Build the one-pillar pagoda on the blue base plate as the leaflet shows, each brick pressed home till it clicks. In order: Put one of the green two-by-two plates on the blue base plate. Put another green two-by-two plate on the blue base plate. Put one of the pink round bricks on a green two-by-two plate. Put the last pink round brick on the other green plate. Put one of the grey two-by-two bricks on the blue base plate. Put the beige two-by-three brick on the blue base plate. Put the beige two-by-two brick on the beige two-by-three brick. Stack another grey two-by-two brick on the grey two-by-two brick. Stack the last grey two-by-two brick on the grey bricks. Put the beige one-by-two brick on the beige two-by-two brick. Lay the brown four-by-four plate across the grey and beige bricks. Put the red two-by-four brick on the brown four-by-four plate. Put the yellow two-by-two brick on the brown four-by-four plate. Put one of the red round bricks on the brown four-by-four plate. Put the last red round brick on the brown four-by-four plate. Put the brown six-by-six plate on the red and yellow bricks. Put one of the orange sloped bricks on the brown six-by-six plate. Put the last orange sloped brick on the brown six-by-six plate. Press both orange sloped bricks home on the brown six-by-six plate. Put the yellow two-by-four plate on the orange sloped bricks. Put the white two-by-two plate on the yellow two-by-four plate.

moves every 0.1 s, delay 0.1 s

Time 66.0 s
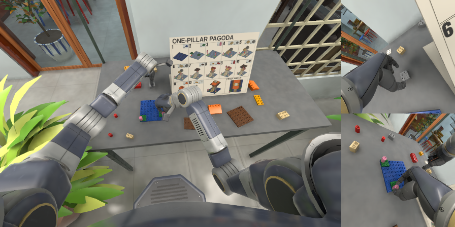C559 R494653339499600499421500561002t515536624i516561625m507545562r490543556l478542551e552631264 L476648390500600500522500402033t515486625i515421626m506456574r490460566l479461559e438600298

R501506497
R501506497
R501506497
R500505498
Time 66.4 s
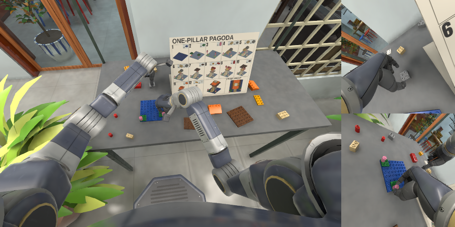C559 R494654339499600500421499561002t515536624i516561625m507545562r490543556l478542551e552631263 L476648390500600500522500402033t515486625i515421626m506456574r490460566l479461559e438600298

R500503498
R500502498
R499500499
hold
